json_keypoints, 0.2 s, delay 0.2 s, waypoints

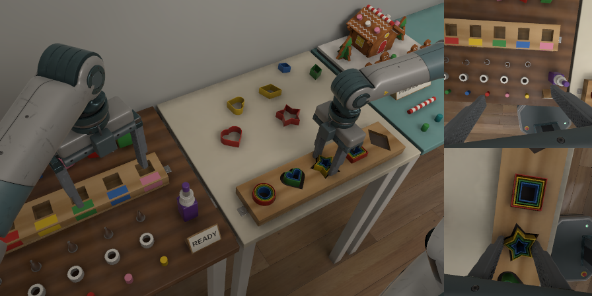R 433 -312 44, 0 0 -100, -98 20 0, 55. L 594 195 253, 0 0 -100, 0 -100 0, 128. Base. Camera 147 314 865, 47 -42 -78, -65 -76 2
{"right": {"points": [432.8, -312.3, 163.9, 469.5, -319.7, 43.8, 395.8, -304.9, 43.9]}, "left": {"points": [594.0, 194.6, 373.1, 593.7, 120.7, 253.1, 593.7, 268.7, 253.2]}, "base": [0.0, 0.0, 0.000]}

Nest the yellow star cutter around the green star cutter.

{"right": {"points": [432.6, -312.5, 164.8, 474.4, -320.8, 44.8, 390.8, -304.0, 44.8]}, "left": {"points": [594.0, 195.1, 372.9, 593.8, 121.1, 252.9, 593.8, 269.1, 252.9]}, "base": [0.0, 0.1, 0.001]}
